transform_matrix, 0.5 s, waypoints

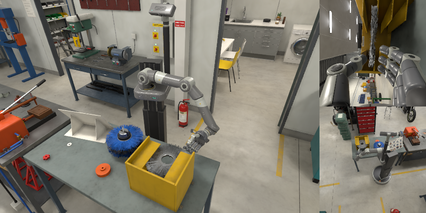R 518 442 171, 83 -55 -2, -2 0 -100, 30, tips 0 -28 175, 30 26 178, 0 26 178, -30 26 178. Base. Camera 1552 553 1192, -80 -24 -55, -26 96 -4
matrix: -0.555 -0.020 0.832 0.518 -0.832 -0.001 -0.555 0.442 0.012 -1.000 -0.016 0.171; gripper: 0.030; thumb: 0.000 -0.028 0.175; index: 0.030 0.026 0.178; middle: 0.000 0.026 0.178; ring: -0.030 0.026 0.178
base: 0.000 0.000 0.000

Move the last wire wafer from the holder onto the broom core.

matrix: -0.268 -0.099 0.958 0.487 -0.963 0.002 -0.269 0.399 0.024 -0.995 -0.096 0.189; gripper: 0.031; index: 0.030 0.026 0.177; middle: 0.000 0.025 0.177
